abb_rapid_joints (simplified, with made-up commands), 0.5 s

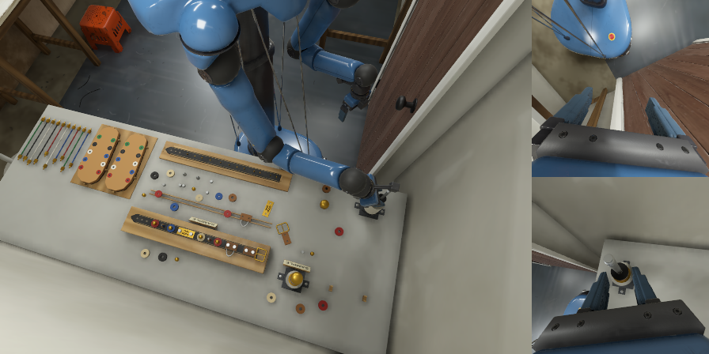R joints -18 19 102 21 -92 148, 577 26 967, 32 48 -82, 83 -56 0, 42. L joints 8 -30 142 0 -112 -8, 237 238 876, 0 0 -100, 0 100 0, 94. Torso joints 682. Base. Camera 607 -420 1953, -30 18 -94, 59 80 -4
T_ROB_R: MoveAbsJ [-17.6,19.3,102.1,20.9,-92.3,148.2], v10, fine, tool0;
T_ROB_R: g_MoveTo 41.7;
T_ROB_L: MoveAbsJ [8.3,-30.2,142.3,0.2,-112.1,-8.2], v10, fine, tool0;
T_ROB_L: g_MoveTo 94.0;
Set_torso [682.2];
Set_base [0.0,0.0,0.0];

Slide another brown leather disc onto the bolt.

T_ROB_R: MoveAbsJ [-5.2,21.1,100.6,25.3,-97.7,139.7], v300, fine, tool0;
T_ROB_R: g_MoveTo 44.7;
